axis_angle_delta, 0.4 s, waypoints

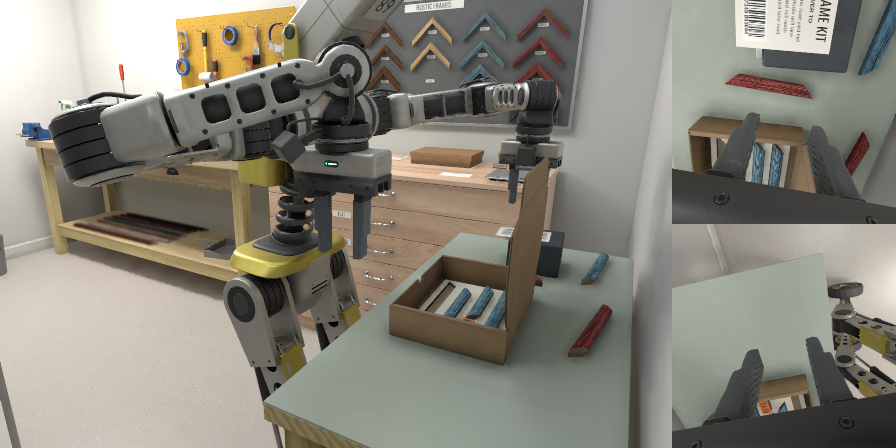R 333 -339 221, 0 0 -100, -100 -7 0, 40. L 428 209 180, 0 0 -100, 100 -3 0, 44. Base. Camera 647 -805 417, -55 79 -29, 82 57 -1

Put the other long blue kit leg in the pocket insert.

right position: 0.0 0.0 0.0
left position: 10.5 10.3 -6.6; rotation: 0.29 -0.23 -0.93 1.0
base: 0.0 0.0 0.0
